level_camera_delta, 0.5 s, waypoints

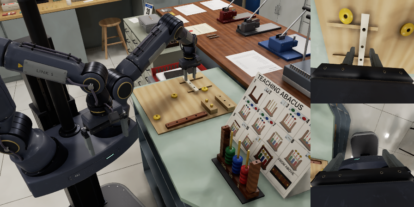R -191 573 644, 0 100 0, -77 0 -63, 110. L 129 805 1402, 1 100 0, -94 1 -35, 40. Base. Camera 1613, -5 57 82, 100 9 0

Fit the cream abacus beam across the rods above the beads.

R500500500500500500500 L500540500500500500460 B500500500
